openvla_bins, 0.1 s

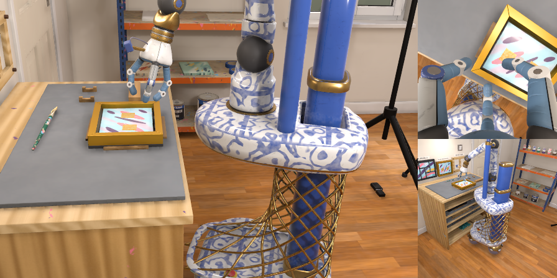R -170 -120 1241, -30 93 23, -16 -28 95, 56, tips 0 -37 147, 30 18 146, -30 19 146. Base. Camera 1391, 3 -90 -43

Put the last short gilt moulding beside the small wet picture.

131 125 128 126 126 132 106 128 128 128 128 128 128 128 128 128 128 128 128
